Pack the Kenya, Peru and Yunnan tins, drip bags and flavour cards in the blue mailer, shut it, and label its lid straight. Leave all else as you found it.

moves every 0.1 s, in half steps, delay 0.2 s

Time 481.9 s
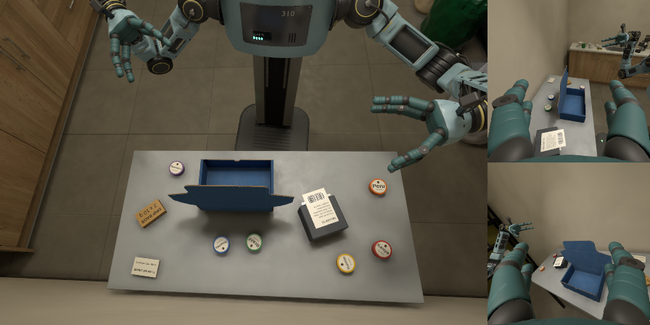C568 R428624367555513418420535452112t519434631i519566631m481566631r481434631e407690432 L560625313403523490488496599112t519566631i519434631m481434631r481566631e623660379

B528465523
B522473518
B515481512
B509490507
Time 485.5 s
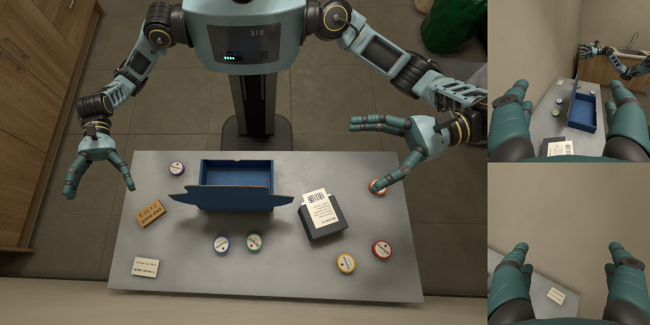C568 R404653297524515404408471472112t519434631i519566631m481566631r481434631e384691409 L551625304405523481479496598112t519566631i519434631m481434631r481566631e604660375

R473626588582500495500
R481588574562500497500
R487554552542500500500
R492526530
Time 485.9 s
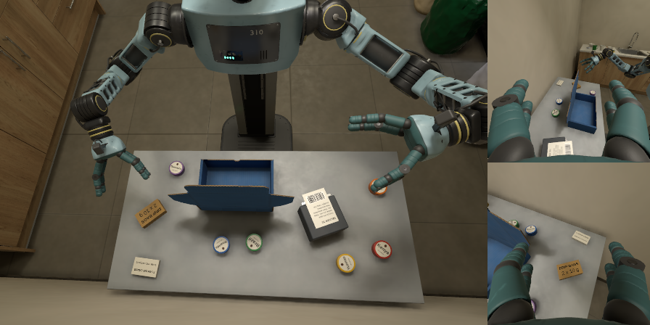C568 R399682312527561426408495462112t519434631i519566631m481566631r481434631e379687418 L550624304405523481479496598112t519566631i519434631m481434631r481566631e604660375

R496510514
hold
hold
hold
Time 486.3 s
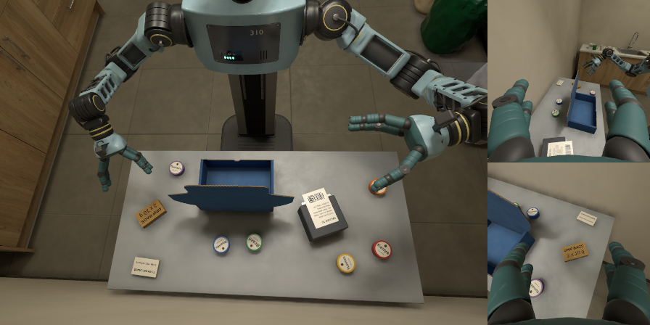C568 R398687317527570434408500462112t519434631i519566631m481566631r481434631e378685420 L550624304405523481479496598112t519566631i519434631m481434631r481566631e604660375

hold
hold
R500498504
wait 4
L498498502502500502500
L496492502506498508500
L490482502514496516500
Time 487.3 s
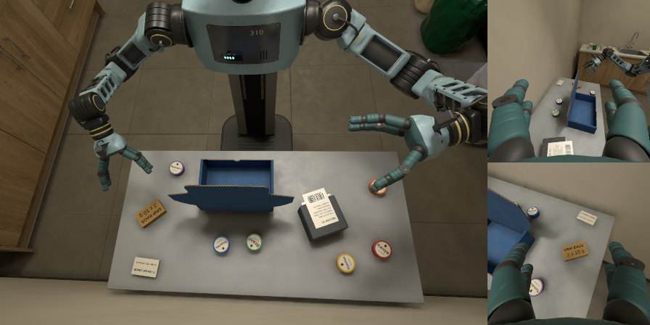C568 R398687317527571435408500462112t519434631i519566631m481566631r481434631e378684420 L550624304405523481479496598112t519566631i519434631m481434631r481566631e604660375

L484470502526494528500
L480458502540492542500
L478448500555492553500
L480436500569494567500e502518514
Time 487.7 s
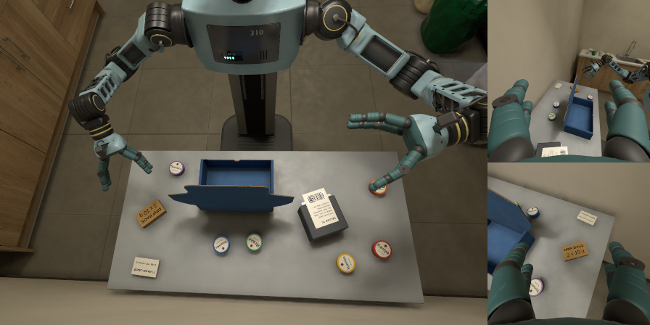C568 R398687317527571435408500462112t519434631i519566631m481566631r481434631e378684420 L549622304403517480478487597112t519566631i519434631m481434631r481566631e604660375

L486426498581498579500
R500498502 L498420496597504591500
L510418490611512601500
L526422482625522613500
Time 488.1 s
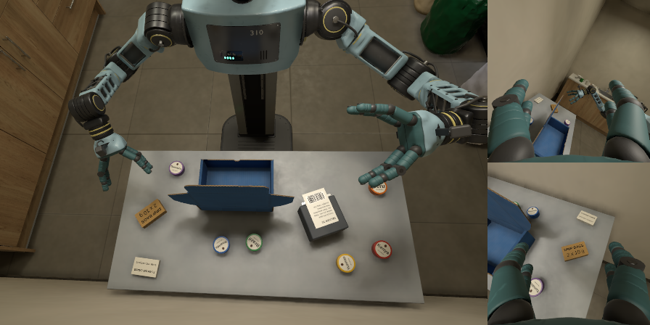C568 R398687317527571435408500462112t519434631i519566631m481566631r481434631e378685420 L546612303403491478486448584112t519566631i519434631m481434631r481566631e604663376

L542434472635534622500
L558454459643546632500
L569480449648556642500e498534532
L575512437650564652500e496534532
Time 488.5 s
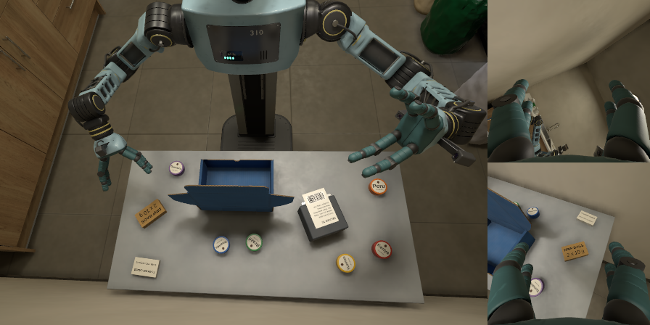C568 R398687317527571435408500462112t519434631i519566631m481566631r481434631e378684420 L549598300418454467536412532112t519566631i519434631m481434631r481566631e605667381

L575548431650568662500e496534536
L567586431648568668500
L553624437644564672500e500526540
L537658450642554674500e500524542
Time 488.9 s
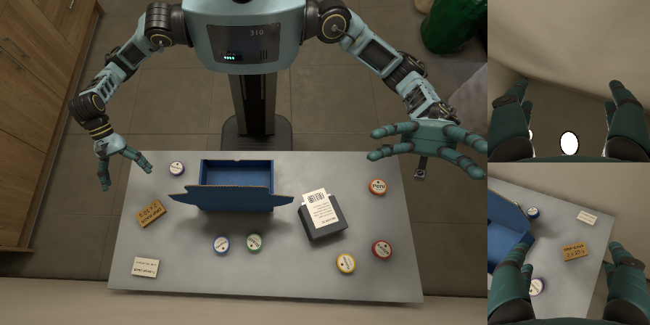C568 R398687317527571435408500462112t519434631i519566631m481566631r481434631e378684420 L561597290451437440586476454112t519566631i519434631m481434631r481566631e605672386

L518682468638542674500e500522540
L498698492634530669500e500516540
L478704518630516659500e502512540
L466700544626502645500e502508538
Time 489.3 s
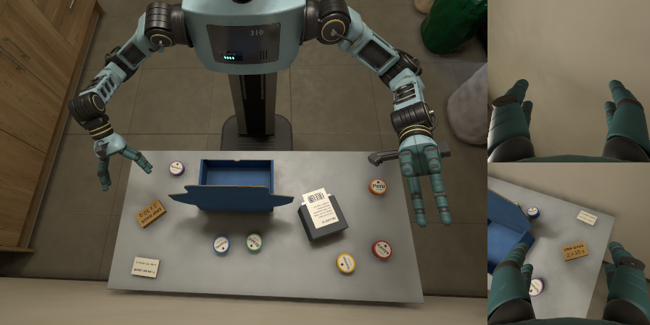C568 R398687317527571435408500462112t519434631i519566631m481566631r481434631e378684420 L569621280477466409533585460112t519566631i519434631m481434631r481566631e605676393

L457688566619492629500e504504534
L453672585613484611500e504502532
L453650595605478593500e504500528
L455626599597476575500e504498522
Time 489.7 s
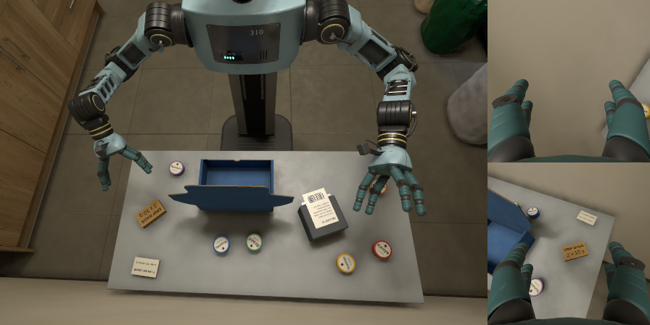C568 R398687317527571435408500462112t519434631i519566631m481566631r481434631e378684420 L565655284479518404451583527112t519566631i519434631m481434631r481566631e605679400

L461602594585476559500e504496518
L469580586571480545500e504496514
L477558570554484531500e504496512
L485540552538488520500e504496506
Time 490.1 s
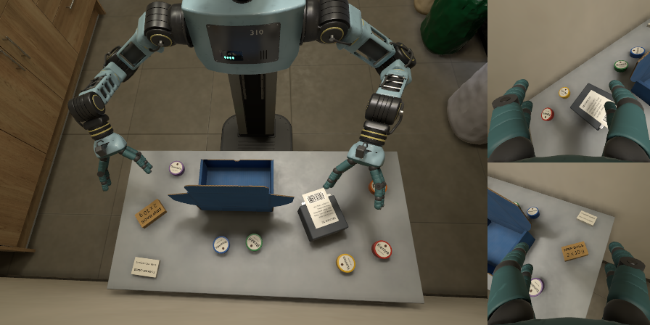C568 R398687317527571435408500462112t519434631i519566631m481566631r481434631e378684420 L557678300471556422417527550112t519566631i519434631m481434631r481566631e605679405

L492522530524492510500
hold
hold
hold
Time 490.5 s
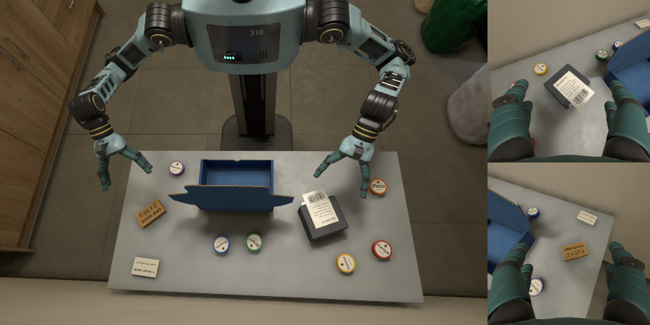C568 R398687317527571435408500462112t519434631i519566631m481566631r481434631e378685420 L554687310468570436411501546112t519566631i519434631m481434631r481566631e605679407

hold
hold
hold
L500498504
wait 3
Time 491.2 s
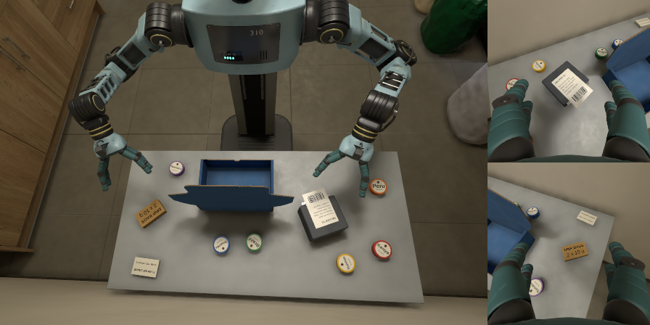C568 R398687317527571435408500462112t519434631i519566631m481566631r481434631e377685420 L554687311468571437411500546112t519566631i519434631m481434631r481566631e606679406

L514506490500498500500t500495500i500505500m500505500r500495500
L528518474500494500500t500488500i500512500m500512500r500488500
L547534451500490500500t500488500i500512500m500512500r500488500
L561548433502488500500t500489500i500511500m500511500r500489500
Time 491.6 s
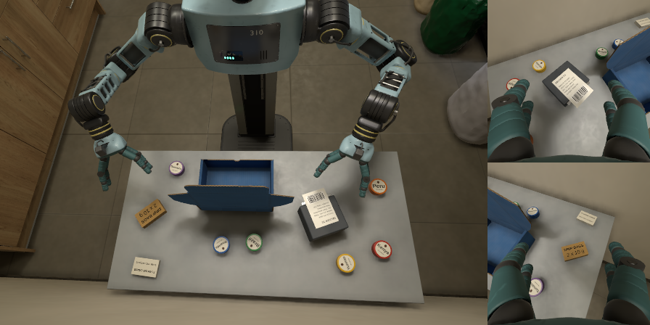C568 R398687317527571435408500462112t519434631i519566631m481566631r481434631e377685420 L554688310468571437411500545110t519563631i519437631m481437631r481563631e606679406

L573556421502486500500t500489500i500511500m500511500r500489500
L577562417502484500500t500498500i500502500m500502500r500498500
L579564417502482498500t500495500i500508500m500508500r500492500
L579564417502482498500i500504500m500504500r500496500
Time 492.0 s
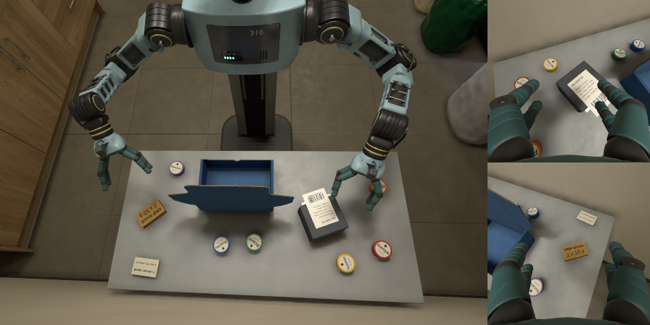C568 R398687317527571435408500462112t519434631i519566631m481566631r481434631e377685420 L564696299472572436408499539080t519548631i519451631m481451631r481549631e605679403

L579564415502484498500
L579564415502484498500t500498500i500503500m500503500r500497500
L579564417502484498500t500494500i500509500m500509500r500491500
L575560421500484498500t500498500i500502500m500502500r500498500
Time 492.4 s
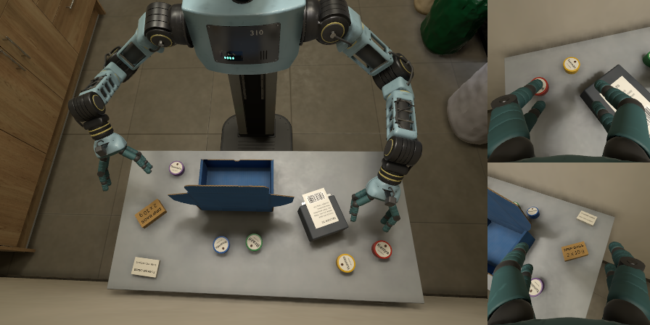C568 R398687317527571435408500462112t519434631i519566631m481566631r481434631e378685420 L577706285478573435405499531073t519544631i519455631m481455631r481545631e602681395

L561550433500486498500t500502500i500498500m500498500r500502500
L547536449500490498500
L528522472
L514510488500496498500
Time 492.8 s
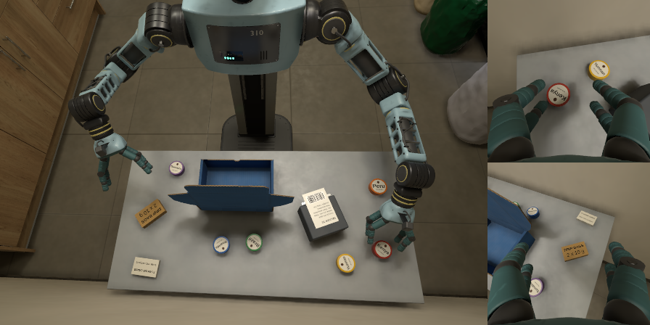C568 R398687317527571435408500462112t519434631i519566631m481566631r481434631e378685420 L589716272483574435403499523070t519543631i519457632m481457632r481543632e597683385

hold
hold
hold
L502510496
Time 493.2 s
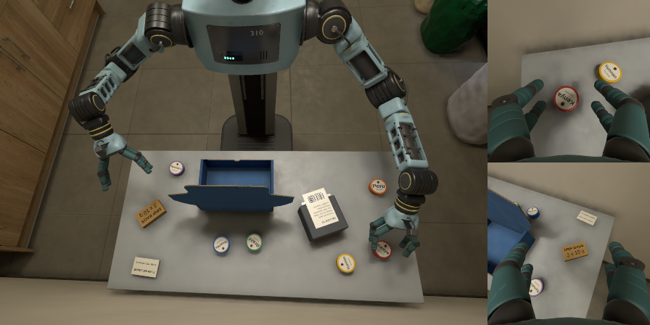C568 R398687317527571435408500462112t519434631i519566631m481566631r481434631e378685420 L592718269485574435402499521072t519544631i519456632m481456632r481544632e595683382

L504524490
L504540484
L504546480498498500500
L504544482
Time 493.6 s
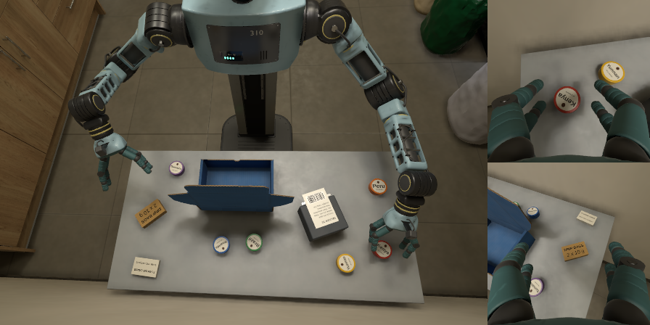C568 R398687317527571435408500462112t519434631i519566631m481566631r481434631e378685420 L592721268485574435402499521072t519544631i519456632m481456632r481544632e594683381

L502540486
L502532492
L500528494
hold
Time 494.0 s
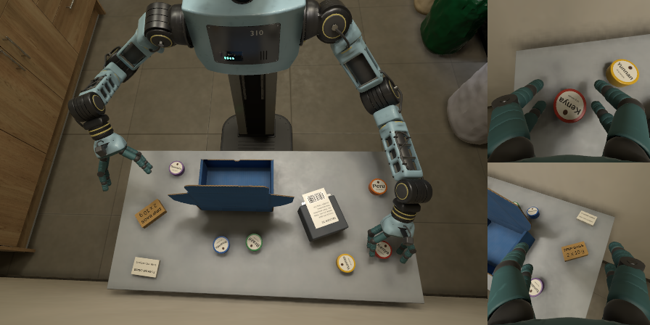C568 R398687317527571435408500462112t519434631i519566631m481566631r481434631e378685420 L593728265486574434402499521072t519544631i519456632m481456632r481544632e591684377

hold
hold
L500500502
hold
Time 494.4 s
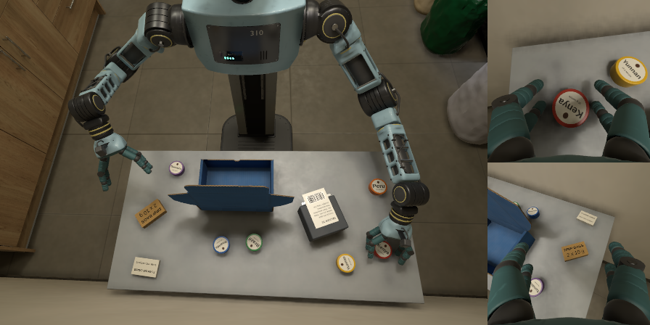C568 R398687317527571435408500462112t519434631i519566631m481566631r481434631e378685420 L593731264486574434402500520072t519544631i519456632m481456632r481544632e589685376

hold
Lt500489500i500511500m500511500r500489500
hold
Lt500489499i500511499m500511499r500489499
L500496502t500497499i500504499m500504499r500496499
Lt500494499i500509498m500509498r500491498
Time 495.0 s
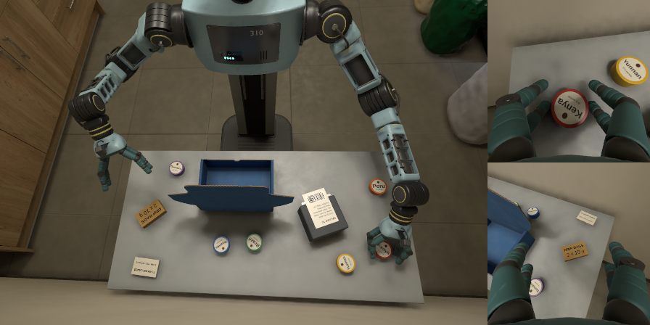C568 R398687317527571435408500462112t519434631i519566631m481566631r481434631e378685420 L593731264486574434402500520055t519535631i519464632m481464632r481536632e589685376

Lt500492499i500513498m500514498r500486498
L500498502i500511498
Lt500503501i500496501m500502500r500498500
Lm500503500r500497500
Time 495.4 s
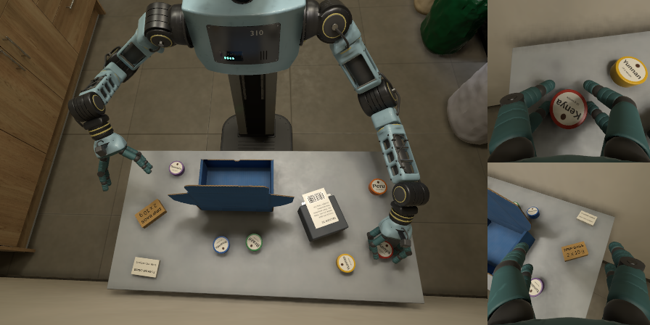C568 R398687317527571435408500462112t519434631i519566631m481566631r481434631e378685420 L593731264486574434402500520036t519527630i519475630m481467631r481533631e589685376

hold
Lm500504500r500495500
Lm500505500
Lr500494500
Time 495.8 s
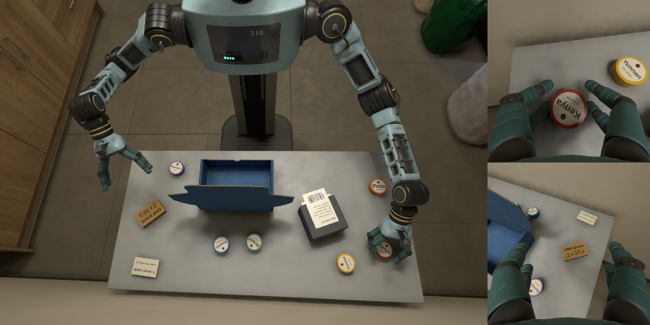C568 R398687317527571435408500462112t519434631i519566631m481566631r481434631e378685420 L593731264486574434402500520045t519531631i519470631m481466631r481534631e589685376

Lm500506500
Lm500507499r500494499
Lr500493499
L500490504m500508499
L498472504500502500500r500492499
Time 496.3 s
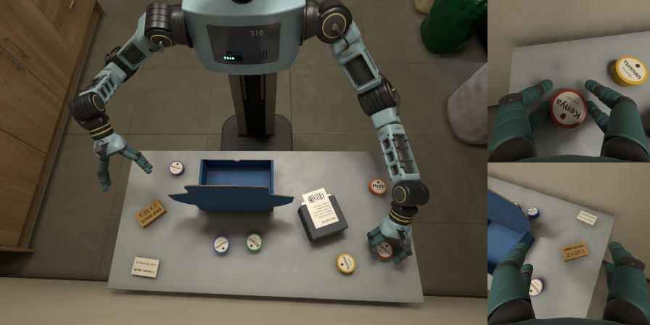C568 R398687317527571435408500462112t519434631i519566631m481566631r481434631e378685420 L593731264486574434402500520046t519531631i519469631m481466632r481534632e589685376

L490452518500508498500m500508499
L476432538500518498500m500509499r500491499
L459426562500528500500
L441426581500534500500m500510499
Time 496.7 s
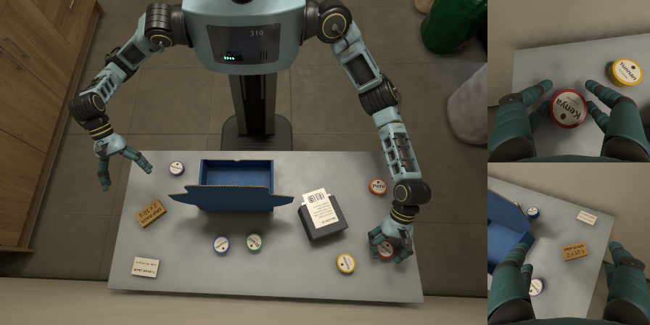C568 R398687317527571435408500462112t519434631i519566631m481566631r481434631e378685420 L592728265485574434402500522046t519531631i519469631m481466631r481533631e590684377

L427432591502538500500m500510498r500490498e547482563
L417440593502538500500m500511498e543478562
L411446593502540502500r500489498
L405452591502540502500m500511498
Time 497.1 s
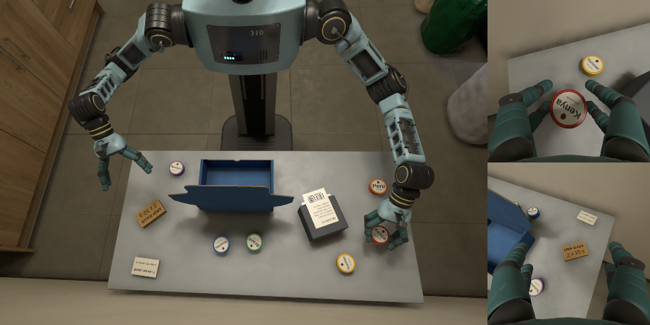C568 R398687317527571435408500461112t519434631i519566631m481566631r481434631e378685420 L584716276476574437407501537046t519531631i519469631m481467631r481533631e598683387

L399458589502540502500m500512498
L395462585502540500500r500488498
L391466583500538500500
L387470579502538500500m500513498r500487498
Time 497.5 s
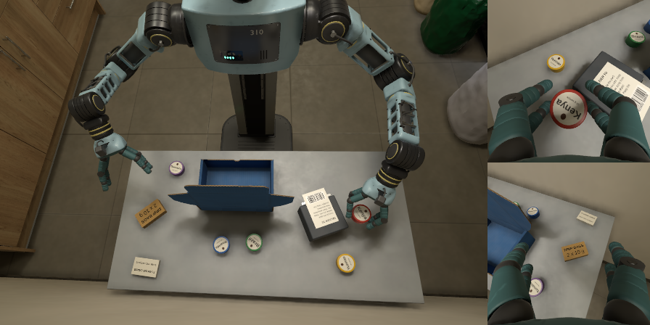C568 R398687317527571435408500462112t519434631i519566631m481566631r481434631e378684420 L569708290463574444417501556046t519531631i519469631m481467631r481533631e603680395

L385474575502538502500
L381476569502538502500m500513497
L377480563500536502500m500514497r500486497
L375484559500536502500
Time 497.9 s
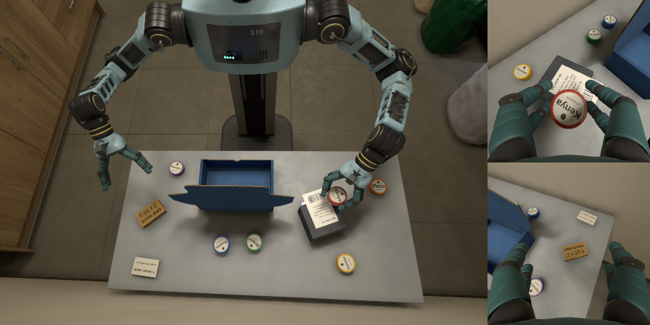C568 R398687317527571435408500462112t519434631i519566631m481566631r481434631e378684420 L551703303453575453430501572046t519531631i519469631m481467631r481533631e604679398

L373488553500536500500r500485497
L369490549502536500500m500514497
L366492543500534500500m500515497r500485497
L364496540500534502500r500484497
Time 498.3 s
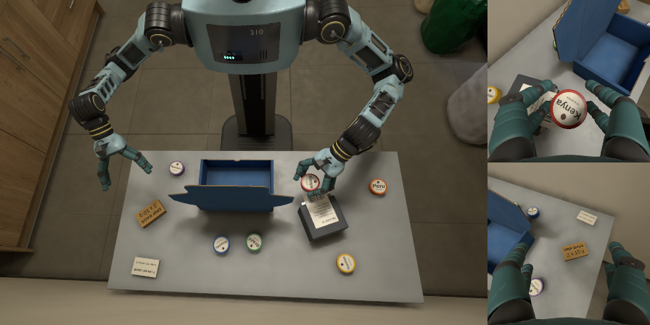C568 R398687317527571435408500462112t519434631i519566631m481566631r481434631e378684420 L530700313445575464446501584046t519531631i519469631m481467631r481533631e601681394

L364500534500534502500
L362504530502532502500m500516497
L362506524500532500500r500483497
L362510520500532500500
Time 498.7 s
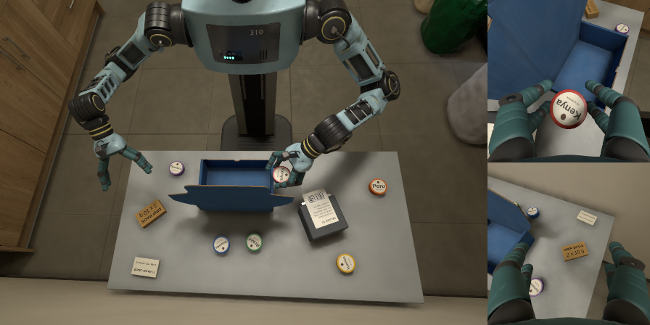C568 R398687317527571435408500462112t519434631i519566631m481566631r481434631e378684420 L508700320439575475463501593046t519531631i519469631m481467631r481533631e592687384

L362512514500532500500m500517497r500482497
L362516508500532500500
L362518502500530500500
L364522496500530500500r500482496
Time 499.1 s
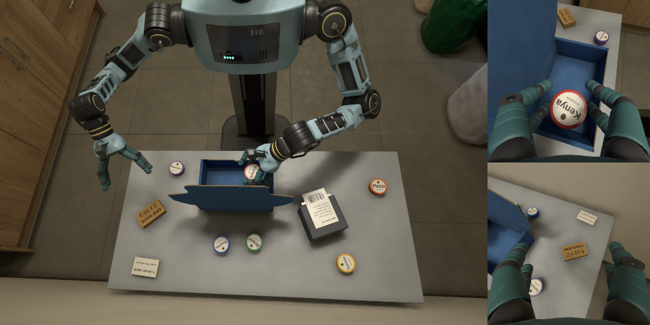C568 R398687317527571435408500462112t519434631i519566631m481566631r481434631e378684420 L486701323436576487480500598046t519531631i519469631m481467631r481533631e577691373

L380520491500526500500m500518496
L404518491498522502500r500481496
L436512493498514502500m500519496
L466506496
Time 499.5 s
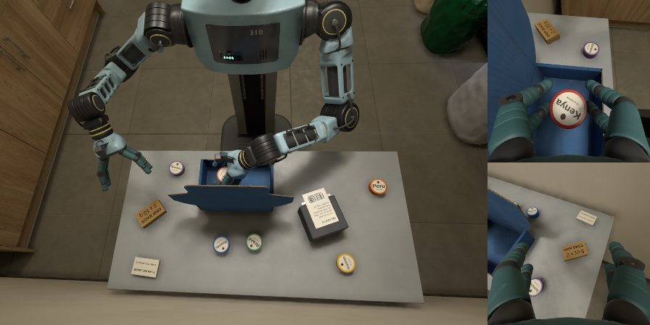C568 R398687317527571435408500462112t519434631i519566631m481566631r481434631e378684420 L464705323435576498497499600046t519531631i519469631m481467631r481533631e559690364

Lm500520496
Lr500480496
L500500502
Lr500480495
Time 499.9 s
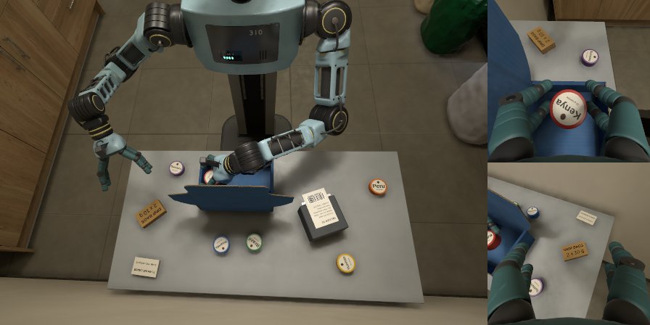C568 R398687317527571435408500462112t519434631i519566631m481566631r481434631e378684420 L455707322435576502503500600046t519531631i519469631m481467631r481533631e552689361

L500504502m500521495
L500522504r500479495
L500546504
L500576506m500522495
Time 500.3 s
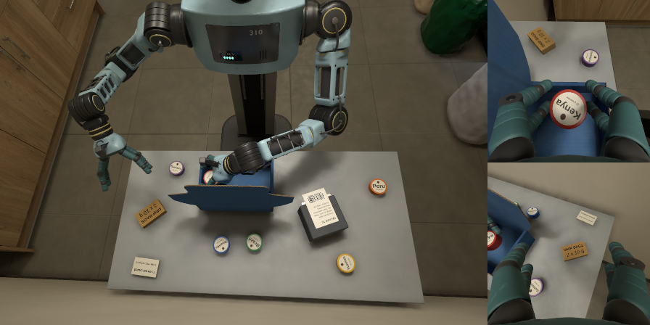C568 R398687317527571435408500462112t519434631i519566631m481566631r481434631e378684420 L455707321434576502503500600046t519531631i519469631m481467631r481532631e551689361

L500596504
L502598504r500478495
L502586504m500523495
L502562502
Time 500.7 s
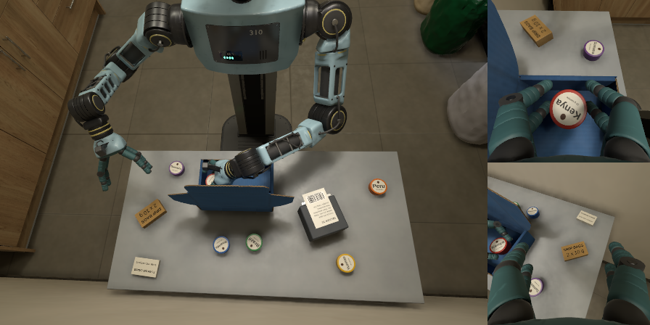C568 R398687317527571435408500462112t519434631i519566631m481566631r481434631e378684420 L454720322434576502503500600046t519531631i519469631m481467631r481532631e552692364

L502542502
L502522502
Lm500524494r500477494
hold
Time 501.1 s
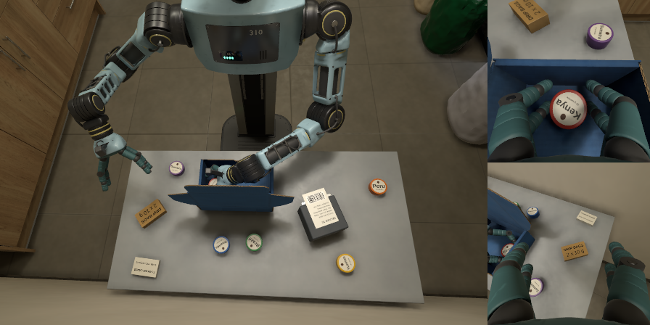C568 R398687317527571435408500462112t519434631i519566631m481566631r481434631e378684420 L454730322434575502503500600046t519531631i519469631m481467631r481532631e551695368

hold
Lt500512500i500488500m500512498r500489498
Lt500513500i500486500m500509499r500493499
Lm500507499r500495499
Lm500504499r500496499
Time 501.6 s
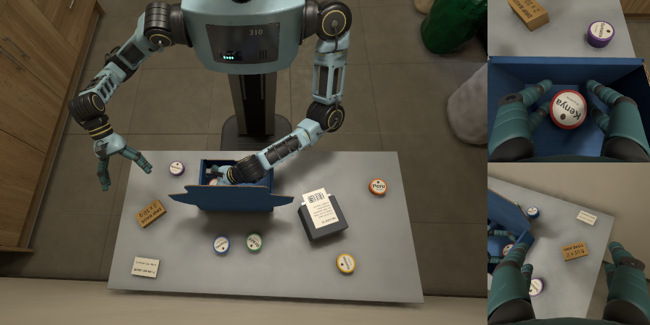C568 R398687317527571435408500462112t519434631i519566631m481566631r481434631e378684420 L454731322434576502503500600051t519534631i519467631m481467631r481533631e551695368

Li500498500m500502500r500498500
Lm500500499r500500499
Lm500499500r500502500
Lm500497500r500504500
Lm500495500r500505500
Lm500493500r500507500
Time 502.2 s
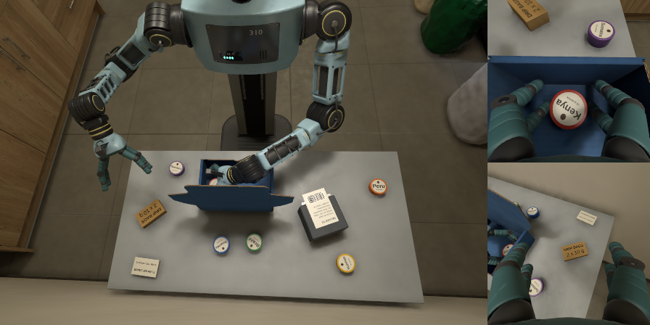C568 R398687317527571435408500462112t519434631i519566631m481566631r481434631e378684420 L454731322435576502503500600072t519544631i519456631m481465631r481535631e551695368

Lm500493500r500507500
Lm500494500
hold
hold
